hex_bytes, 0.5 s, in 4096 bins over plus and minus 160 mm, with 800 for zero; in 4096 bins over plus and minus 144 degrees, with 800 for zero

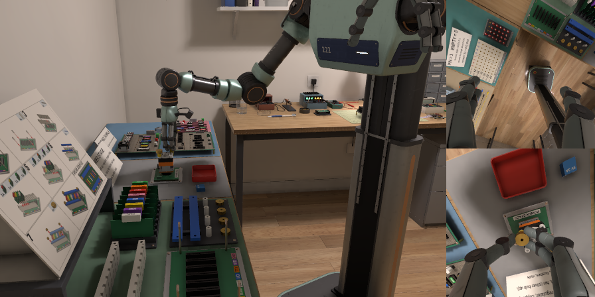R -184 417 1230, 0 100 -1, -14 -1 -99, 10, tips 0 -14 144, 12 13 146, -12 13 146. L 271 31 625, 0 100 0, -48 0 88, 126, tips 0 75 145, 12 -74 147, -12 -74 147. Base. Camera 526, 0 33 94, 100 0 0

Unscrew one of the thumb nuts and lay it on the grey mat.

7F180F80C801806492FF68008008008008008008008008008028047FF800800800000800800800800800800800800800800800800
